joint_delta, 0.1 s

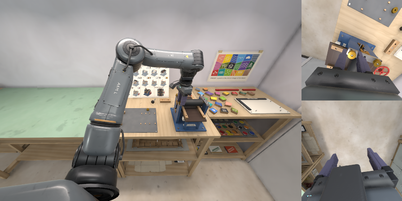R joints -18 139 35 110 -78 45 138, 420 -330 260, 0 0 -100, 0 -100 0, 94. L joints -19 133 1 83 -73 43 103, 429 590 203, 0 1 -100, -10 100 1, 33. Torso joints 559. Base. Head 83 36. Camera 171 87 603, 10 80 -59, 99 -12 0

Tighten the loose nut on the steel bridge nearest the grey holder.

R500501500499500501499500 L503501496502503501773500 E500500
